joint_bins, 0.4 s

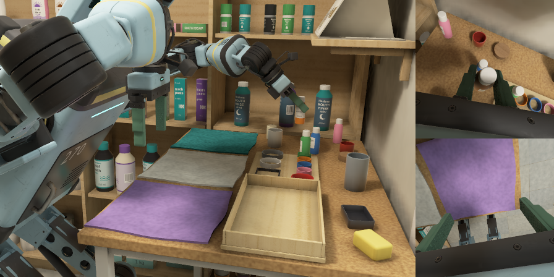R joints 152 39 -81 129 123 -96 93, 340 -134 181, 0 0 -100, 0 -100 0, 110. L joints 151 64 -108 107 -116 65 61, 639 386 147, 70 13 -70, 19 -98 1, 28. Torso joints 274. Base. Camera 620 -892 397, -20 94 -27, 98 22 2

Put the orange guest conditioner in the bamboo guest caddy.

128 128 128 128 128 128 128 255 121 102 138 141 127 133 144 55 128 128 128 128
